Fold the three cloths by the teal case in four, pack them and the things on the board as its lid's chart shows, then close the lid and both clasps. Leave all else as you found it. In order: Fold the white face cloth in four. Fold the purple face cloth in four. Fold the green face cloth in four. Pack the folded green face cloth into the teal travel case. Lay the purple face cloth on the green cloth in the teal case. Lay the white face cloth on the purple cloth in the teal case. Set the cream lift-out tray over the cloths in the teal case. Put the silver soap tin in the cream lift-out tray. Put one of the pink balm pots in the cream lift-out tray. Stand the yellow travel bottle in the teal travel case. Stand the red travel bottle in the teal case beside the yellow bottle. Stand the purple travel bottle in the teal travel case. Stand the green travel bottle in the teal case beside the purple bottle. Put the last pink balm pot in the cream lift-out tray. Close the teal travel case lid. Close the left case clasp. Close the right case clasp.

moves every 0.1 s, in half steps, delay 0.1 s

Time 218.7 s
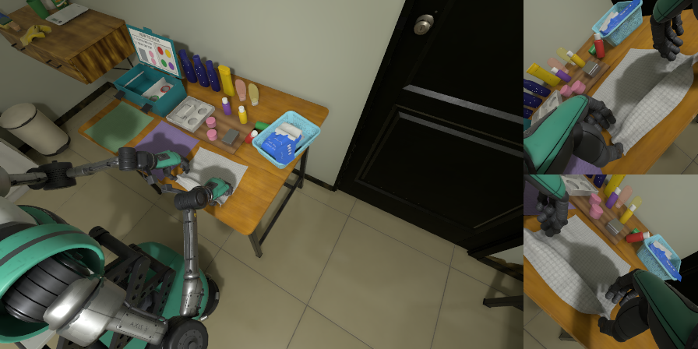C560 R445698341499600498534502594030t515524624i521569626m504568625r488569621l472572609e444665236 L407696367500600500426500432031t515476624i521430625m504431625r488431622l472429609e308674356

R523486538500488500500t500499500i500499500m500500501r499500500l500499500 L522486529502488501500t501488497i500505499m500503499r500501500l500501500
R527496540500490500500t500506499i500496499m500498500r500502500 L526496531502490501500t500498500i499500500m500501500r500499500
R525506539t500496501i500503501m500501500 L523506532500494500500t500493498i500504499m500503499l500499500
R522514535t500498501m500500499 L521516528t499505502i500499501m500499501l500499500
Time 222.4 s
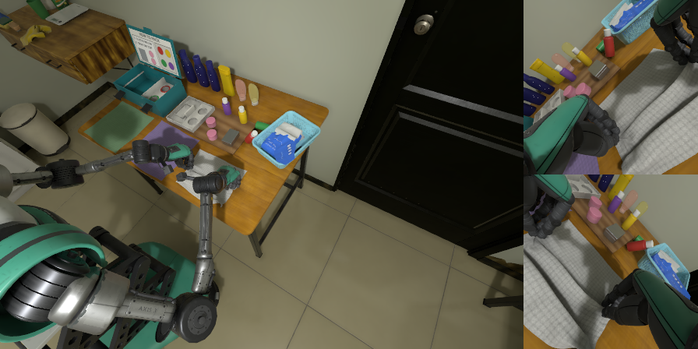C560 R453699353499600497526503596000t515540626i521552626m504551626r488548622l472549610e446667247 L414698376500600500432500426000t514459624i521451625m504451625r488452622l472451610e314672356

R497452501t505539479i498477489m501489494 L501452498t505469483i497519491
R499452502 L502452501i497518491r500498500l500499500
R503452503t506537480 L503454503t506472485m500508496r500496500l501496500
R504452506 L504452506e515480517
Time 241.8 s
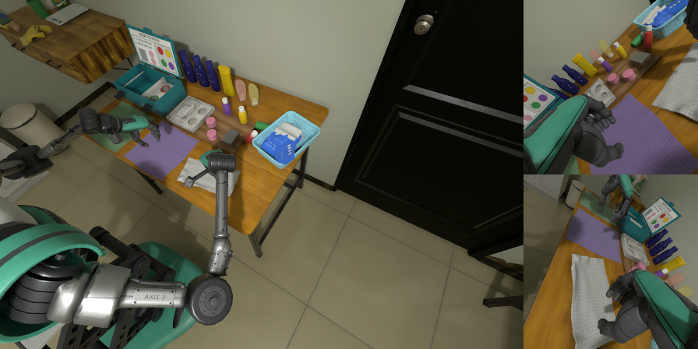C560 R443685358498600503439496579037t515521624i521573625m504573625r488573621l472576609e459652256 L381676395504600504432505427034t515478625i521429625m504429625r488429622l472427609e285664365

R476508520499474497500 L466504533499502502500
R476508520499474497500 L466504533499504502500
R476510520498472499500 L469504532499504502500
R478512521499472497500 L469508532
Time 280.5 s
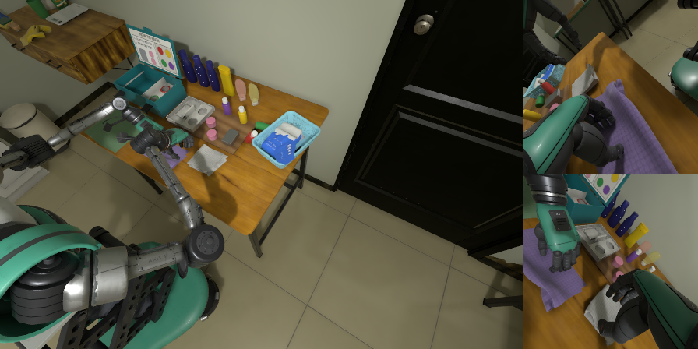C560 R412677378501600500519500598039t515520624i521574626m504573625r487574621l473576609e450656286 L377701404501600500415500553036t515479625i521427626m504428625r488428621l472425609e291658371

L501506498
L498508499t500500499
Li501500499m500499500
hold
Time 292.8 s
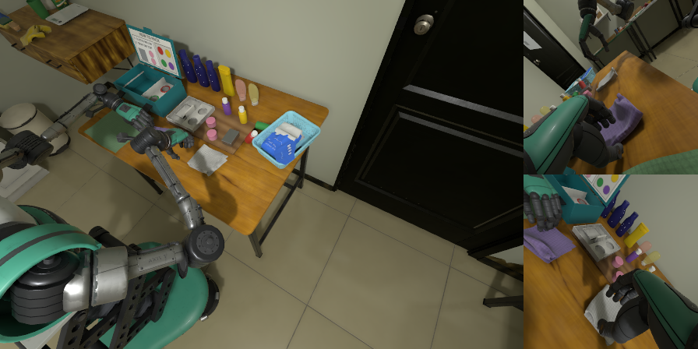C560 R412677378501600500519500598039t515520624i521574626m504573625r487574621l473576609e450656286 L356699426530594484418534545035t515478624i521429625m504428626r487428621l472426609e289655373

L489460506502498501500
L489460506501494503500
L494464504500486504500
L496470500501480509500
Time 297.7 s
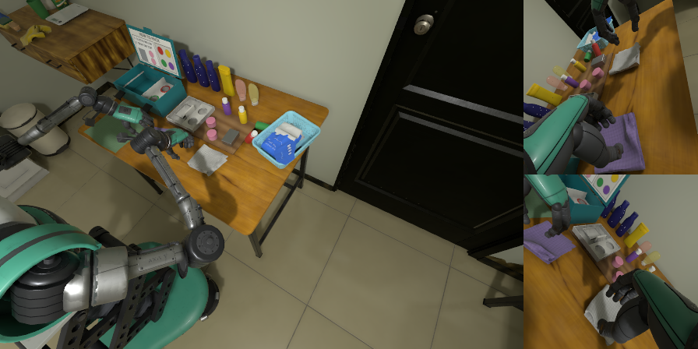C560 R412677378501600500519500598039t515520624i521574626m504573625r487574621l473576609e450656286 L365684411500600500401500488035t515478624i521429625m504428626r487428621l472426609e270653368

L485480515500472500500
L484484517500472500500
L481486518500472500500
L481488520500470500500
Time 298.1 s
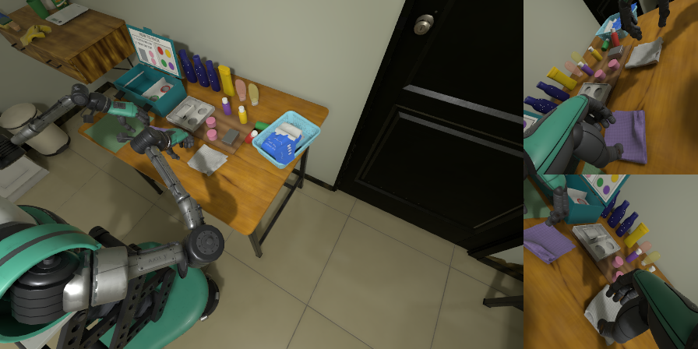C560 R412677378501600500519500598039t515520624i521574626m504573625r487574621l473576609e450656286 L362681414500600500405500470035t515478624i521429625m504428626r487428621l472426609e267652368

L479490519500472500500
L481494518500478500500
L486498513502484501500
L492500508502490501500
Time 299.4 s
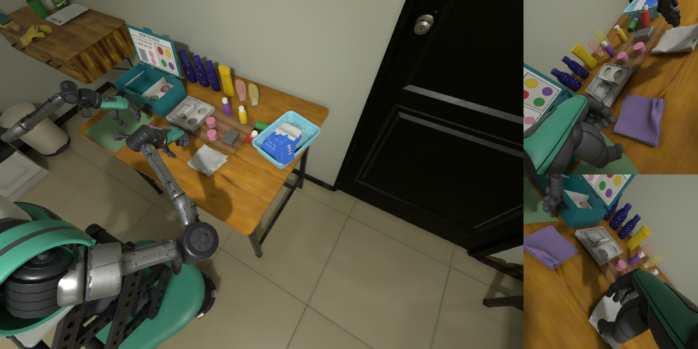C560 R406677382500600500519500598039t515520624i521574626m504573625r487574621l473576609e444656289 L351679423500600501414500449035t515478624i521429625m504428626r487428621l472426609e258651370

B500555499
B500560499
B500562500
B500562500
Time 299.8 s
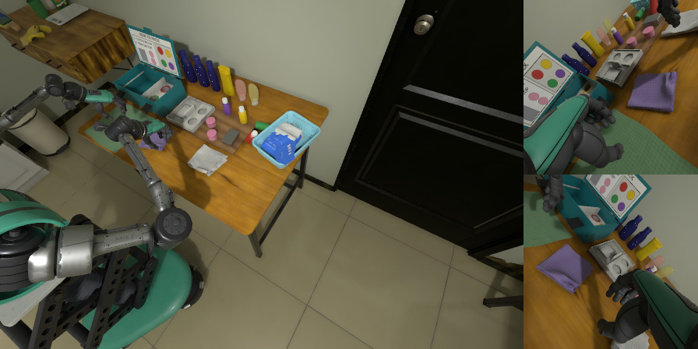C560 R386677393500600500519500598039t515520624i521574626m504573625r487574621l473576609e424656300 L331679434500600500414500449035t515478624i521429625m504428626r487428621l472426609e238650381

B500559500
B500555499
B500549499
B500541500
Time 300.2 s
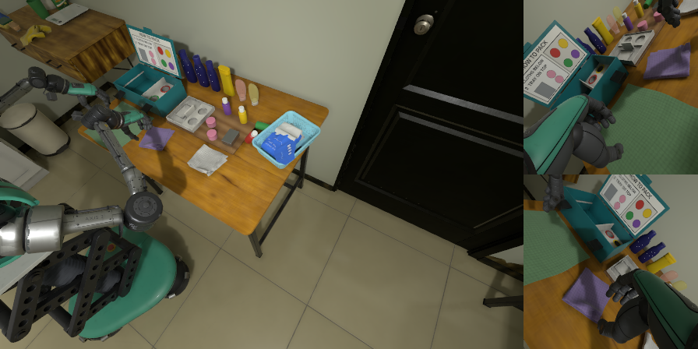C560 R364677405501600500519500598039t515520624i521574626m504573625r487574621l473576609e403656312 L309679446500600500414500449035t515478624i521429625m504428626r487428621l472426609e217650394

B500531500
B500521500
B500510500
hold
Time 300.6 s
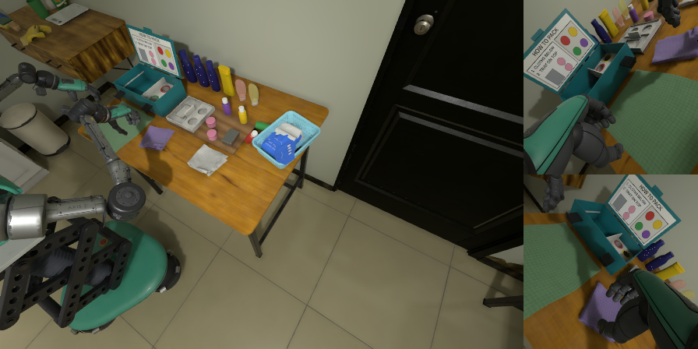C560 R352677412501600500520500598039t515520624i521574626m504573625r487574621l473576609e390656318 L297679453500600500414500449035t515478624i521429625m504428626r487428621l472426609e205650400

hold
hold
hold
hold
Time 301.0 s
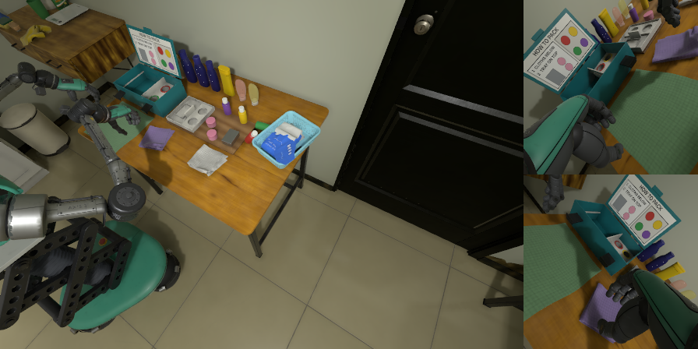C560 R352677412500600500520500598039t515520624i521574626m504573625r487574621l473576609e390656319 L297679453500600500414500449035t515478624i521429625m504428626r487428621l472426609e204650401

hold
hold
R493504510500502500500t500502500i500498500m500499500r500499500l500499500 L501506503500498500500t500499500i500501500m500502499r500501500l500502500
R484510522500504500500t500503500r500496500l500497500 L502514505500494500500t500497500r500502500
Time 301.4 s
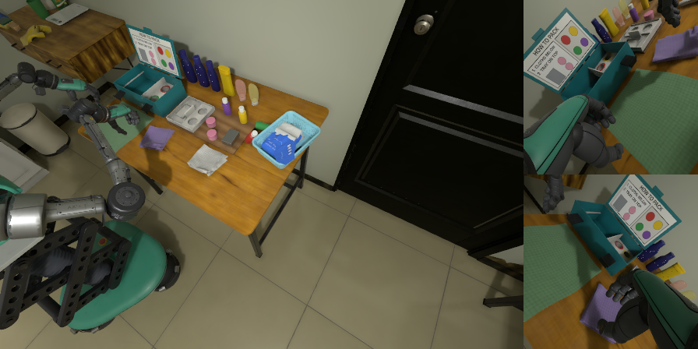C560 R352677412501600500520500598039t515520624i521574626m504573625r487574621l473576609e390656319 L297679453500600500414500449035t515478624i521429625m504428626r487428621l472426609e204650401

R475518533500504500500t501513498i500493499m500497500 L501526509500490500500t501491498i500504499m500503499
R470524540500506500500t500502500i500498500m501500500 L502532512500486500500t500498500i500501500m500501500
R467530542499508502500t501510498i500494499m500497500 L502536510500484500500t500494499i500503500m500502500
R470534540499508502500t499496501i500501500m500499500 L505536509500484500500t500504501i500499501m500500501
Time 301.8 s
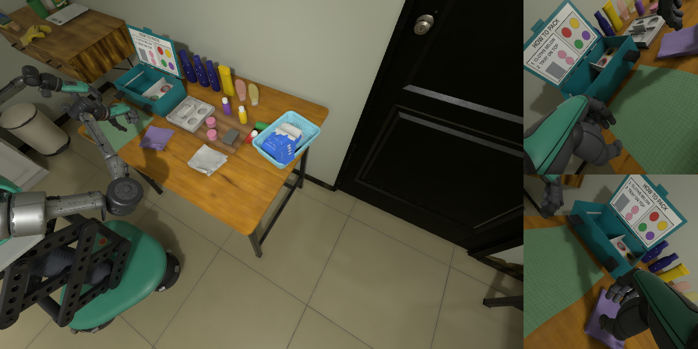C560 R347681418500600500523500597027t516528624i521569625m504571625r487570621l473573609e385657325 L297683455500600500418500443026t515472623i521431625m504430625r487430621l472427609e205652400

R474536537500508500500 L503536508502486501500
R475538533500508500500 L503534508502486501500
R474540530500508500500 L502534505500488500500
R475546528500510500500t500499500 L502536505500490500500
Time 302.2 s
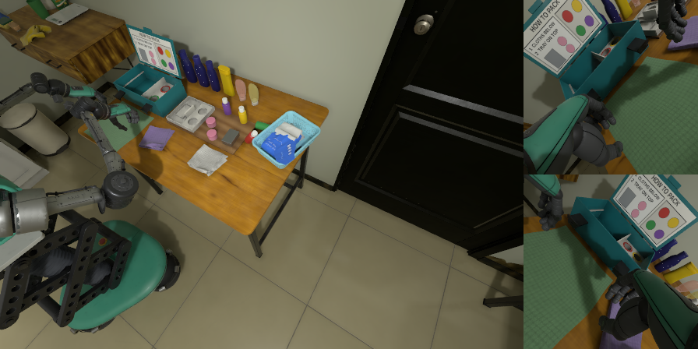C560 R341689427500600499529501596030t515525624i521569625m504570625r487570621l473573609e376660333 L298692457500600500425500434030t515476624i521431626m504430626r487430621l472427609e207656398

R482550523500510500500 L502536505
R487552514500508500500 L502536505
R495544507 L501528503
R499534502e497506497 L502520501
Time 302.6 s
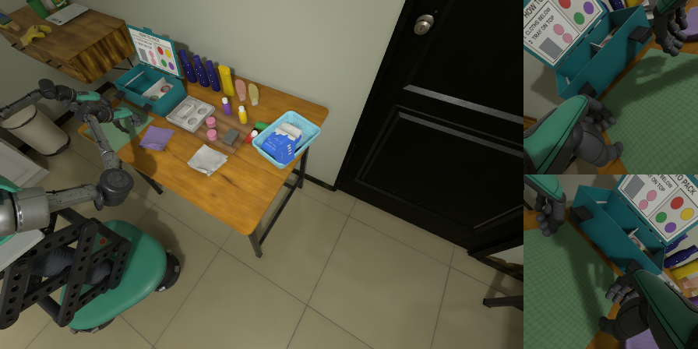C560 R337700431500600498535502594031t515524624i521569625m504570625r487570621l473573609e371663335 L298700458500600500427499431030t515476624i521431626m504430626r487430621l472427609e208658397

R501518498e503500497 L500510500
R501506498
hold
hold
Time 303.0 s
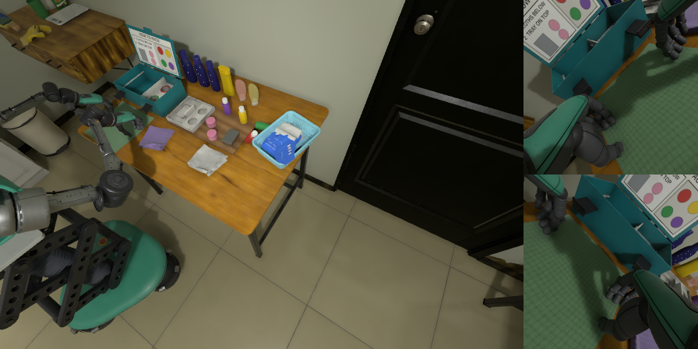C560 R337703431500600499535501594031t515524624i521569625m504570625r487570621l473573609e372663334 L298702458500600500427500431030t515476624i521431626m504430626r487430621l472427609e208659397

hold
R500502500 L501502498
R500504500 L501504498
R500506500 L500506500
R500506500 L500506500
R500508500 L500508500m500499500
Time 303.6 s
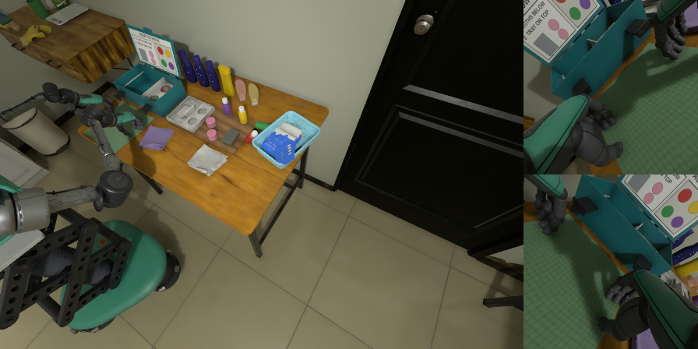C560 R337704431500600499535501594031t515524624i521569625m504570625r487570621l473573609e371663334 L299702458500600500427500431030t515476624i521431626m504431626r487430621l472427609e209659397

hold
Rm500500501 L500508500i500499500m500499500
R501508498
Rt501500500
Li500498500
Rt501503500i500498500m500497500r500498500l500498500 Lt500498500i500501500m500502500r500502500l500503500
Rt500505500i500496500m500495500r500495500l500496500 Lt500495500i500504500m500504500r500505500l500505500
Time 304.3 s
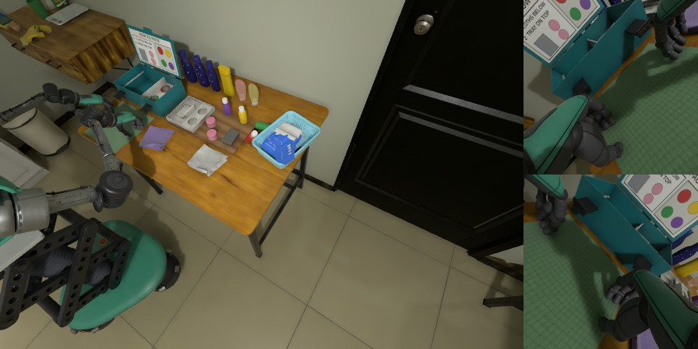C560 R337704431500600499535501594031t515524624i521569625m504570625r487570621l473573609e371663334 L299702458500600500427500431030t515476624i521431625m504431625r487430621l472427609e209659397

Rl500495500 Ll500505500
Rt500505500i500496500m500496500r500495500l500495500 Lt500495500i500504500m500505500r500505500l500505500
Rt501505500i500496500m500495500r500495500l500495500 Lt500496500i500504500m500505500r500505500l500505500
Rt501505500i500496500r500495500l500495500 Lt500496500i500504500r500505500l500505500
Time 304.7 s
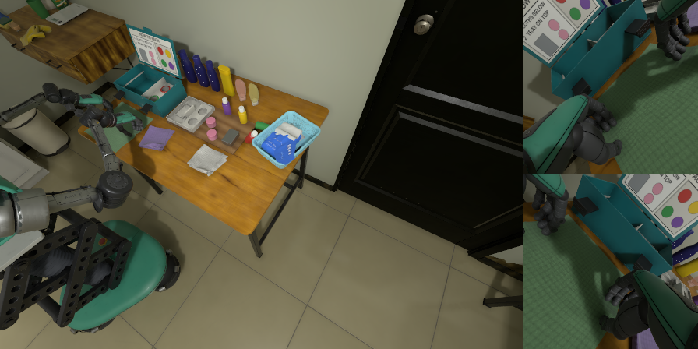C560 R337704431499600499535501594023t514527625i521565625m504564625r487564621l472567609e371663334 L299702458500600500427500431022t515472624i521435625m504436625r487436621l472434609e209659397

R502508501t501505500i500496500m500495500r500495500l500494500 Lt500495500i500504500m500505500r500505500l500505500
Rt501506500i500496500m500495500r500495500l500494500 Lt500495500i500504500m500505500r500505500l500505500
Rt500506499i500496500m500495500r500495500l500494500 Lt500495500i500505500m500505500r500505500l500505500
Rt500506499i500496500m500495500r500495500l500494500 L500508500500500500500t500495500i500505500m500505500r500505500l500506500
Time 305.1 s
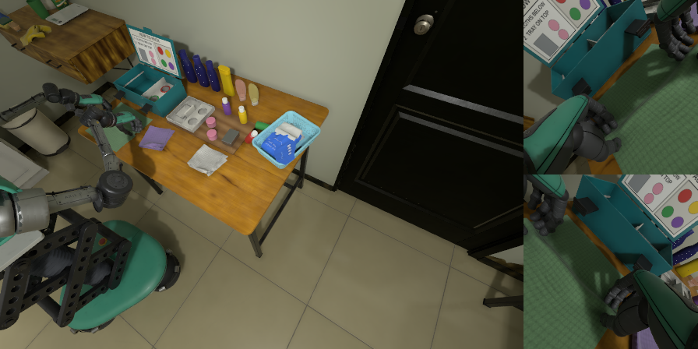C560 R337704431499600499535501594013t515531625i521560625m504558625r487558622l472560609e371663334 L299702458500600500427500431012t515468625i521439625m504442625r487442622l472440609e209659397

Rt500506500i500496500m500495500r500495500l500494500 Lt500494500i500505500m500505500r500505500l500506500
Ri500495500m500495500r500495500l500494500 Lt500494500i500505500m500505500r500505500l500506500
Rt500501500i500495500m500495500r500495500l501494500 Lt500498499i500505500m500506499r500505500l501506500
Ri500494500m500494500r500495500 Li500506500m500506500r500505500
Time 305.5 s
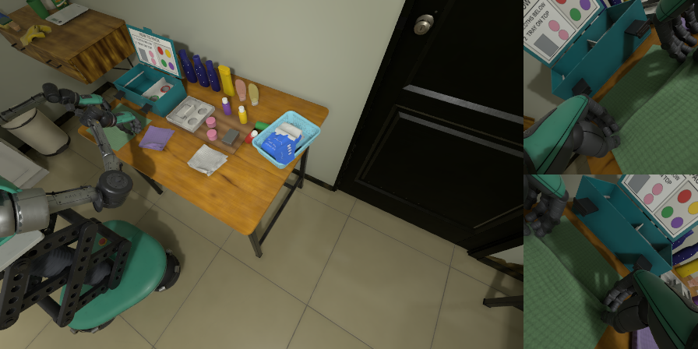C560 R337703431499600499535501594005t515535625i521556626m504553625r487552622l472552610e371663334 L299702458500600500427500431003t515464625i521445626m504447626r487448622l472448610e209659397

Ri500494499m500495500r500496500 Li500506499m500505499r500504500
R503508499i500494499m500496500 L497508501i500506499m500504500
Rt501510497i499496498m500499499 Lt502485496i499507497m500503498
Rt502523492i498490495m501496497 Lt503473489i498513494m501506496
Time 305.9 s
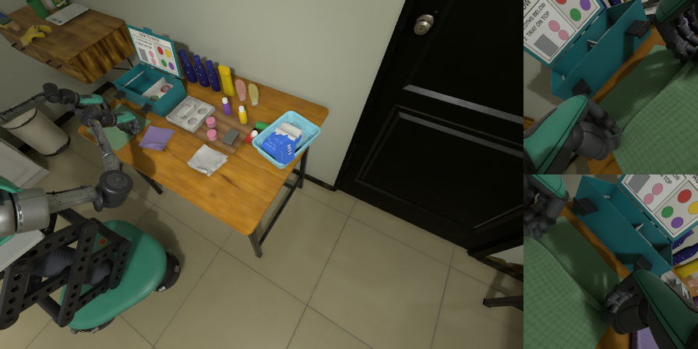C560 R337704431499600499535501594000t515534625i522550626m504547625r487547622l473549610e371663334 L299702458500600500427501431000t515466625i521450625m504451626r487453622l473451609e209659397

Rt504535485i498483492m501493496 Lt505463482i498518491m501509494
Rt505536482i499481491m501491495 L497508501
Ri499480491
R503508499 Lm502510495
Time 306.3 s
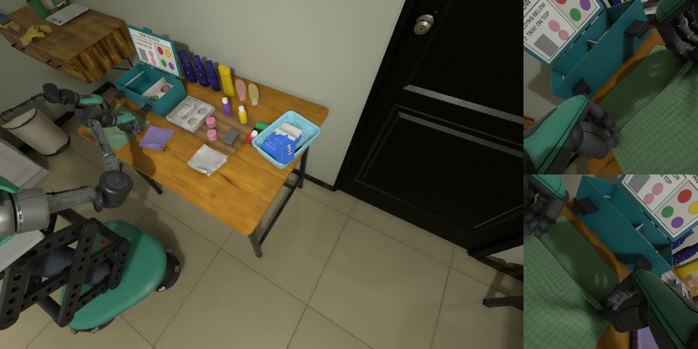C560 R337704431499600499535501594000t515538624i520551626m506549625r487547622l473549610e371663334 L299702458500600500427501431000t514463624i521449626m503450625r487453622l473451609e209659397

L497510501i498520491
R503510499 Lt505465483
Rm499490495 Li498520490
L498508499
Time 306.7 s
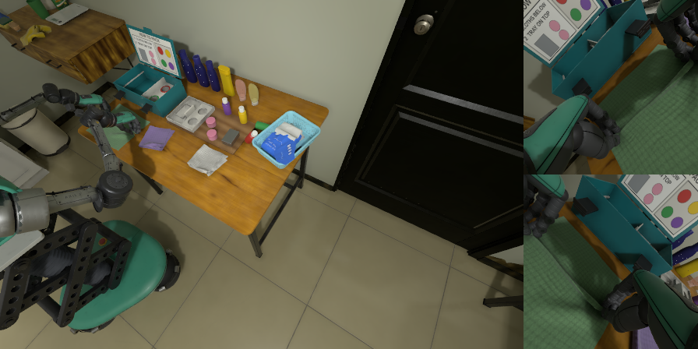C560 R337704431500600499535501594000t516538624i521551626m506549625r487547622l473549610e371663334 L299702458501600501427501431000t515463624i522449626m505450625r487453622l473451609e209659397

Lt505464482m500511494
R501508498
Li498521490
L499510502
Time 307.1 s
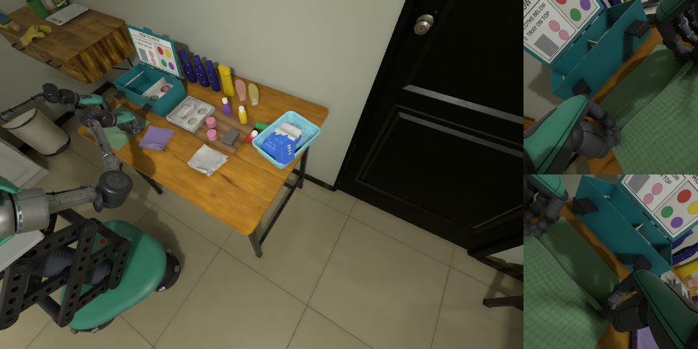C560 R337704431500600499535501594000t516538624i521551626m508549625r487547622l473549610e371663334 L299702458501600501427501431000t516463624i521449626m508450625r487453622l473451609e208659397

hold
L497508501
hold
R501510498
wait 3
L497510501
hold
hold
R500498500 L499498502
R500486500 L499486502
R502466501 L499466502
